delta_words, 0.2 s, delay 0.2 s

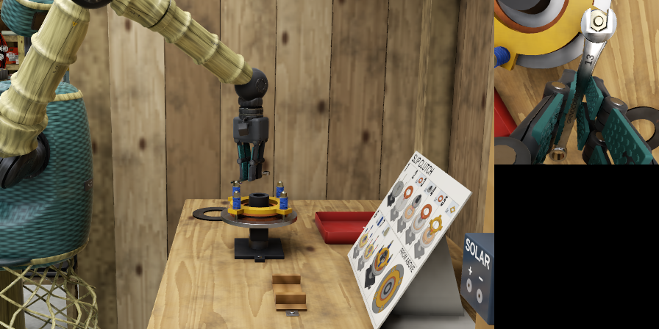R 13 338 1642, 1 100 0, -84 0 55, 13. Base. Camera 512, 0 19 98, 100 -1 0

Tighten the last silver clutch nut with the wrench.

R right 1 away 11 tipaway 0 close 13 B500500500
